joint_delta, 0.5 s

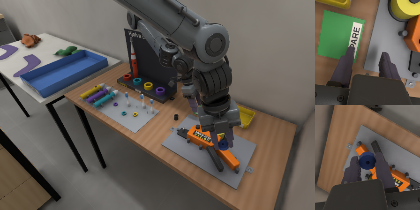R joints 78 5 -129 49 -39 3 -159, 646 -103 191, 28 6 -96, -79 -56 -27, 28. L joints -1 -1 -22 78 21 -56 4, 463 129 74, 37 4 -93, 4 -100 -3, 44. Torso joints 672. Base. Camera 707 -459 606, -48 59 -64, 80 60 -4

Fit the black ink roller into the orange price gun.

R500500500500500500500490 L421513450563442502453500 B500500500
